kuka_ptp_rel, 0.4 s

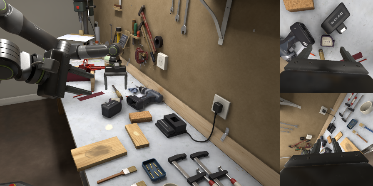R joints 50 5 83 48 -79 30, 703 -19 367, 48 74 -48, 16 -61 -78, 38. L joints 28 41 67 43 -97 -73, 556 490 112, 6 -8 -100, -91 -42 -2, 96. Torso joints 887. Camera 997 -475 608, -27 85 -45, 95 32 4

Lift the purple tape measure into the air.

R: PTP_REL {A1 0.11, A2 -0.01, A3 0.11, A4 -0.40, A5 0.37, A6 -1.63}
L: PTP_REL {A1 1.13, A2 -0.87, A3 -2.05, A4 -0.76, A5 -0.46, A6 -0.53}
